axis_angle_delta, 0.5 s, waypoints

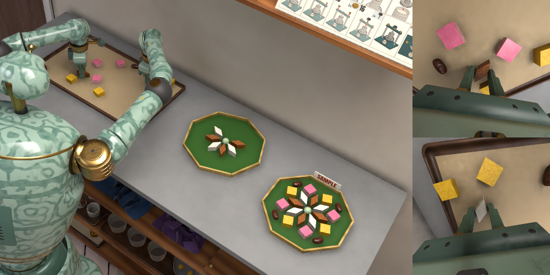R 705 -208 25, 0 0 -100, -98 18 0, 31. L 663 68 25, 0 2 -100, -91 -41 0, 31. Base. Camera -694 -738 1377, 66 13 -74, 28 -96 8

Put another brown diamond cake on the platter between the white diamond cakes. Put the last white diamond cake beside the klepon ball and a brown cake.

right position: 0.0 -0.1 0.0; gripper: 2.5
left position: 0.0 0.0 0.0; rotation: -0.78 -0.63 0.09 0.4; gripper: 2.2
base: 0.0 0.0 0.0
